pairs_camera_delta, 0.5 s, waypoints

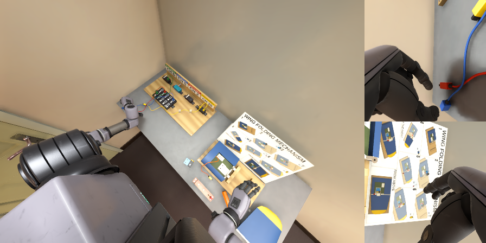R 317 355 579, 86 21 47, 14 -97 19, 96, tips 15 -12 123, 26 105 124, 5 106 125, -16 106 122, -40 102 103. L -428 -118 923, -66 21 72, 1 96 -27, 14, tips 15 -26 124, 22 -67 126, 5 -44 74, -11 -40 66, -27 -38 59. Base. Head 46 69. Camera 873, 0 -36 -93

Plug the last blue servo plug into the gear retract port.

R: index index_x=+0 index_y=+0 index_z=+0 ring ring_x=+0 ring_y=+0 ring_z=+0 | L: position x=-36 y=+7 z=+40 rotation rx=-0.1 ry=-1.8 rz=-4.4 grip=+1 thumb thumb_x=+0 thumb_y=+1 thumb_z=+0 index index_x=+0 index_y=-1 index_z=+0 middle middle_x=+0 middle_y=+0 middle_z=-1 ring ring_x=+0 ring_y=+0 ring_z=+0 little little_x=+0 little_y=+0 little_z=+0 | base forward=+0 left=+0 turn_left=+0.0
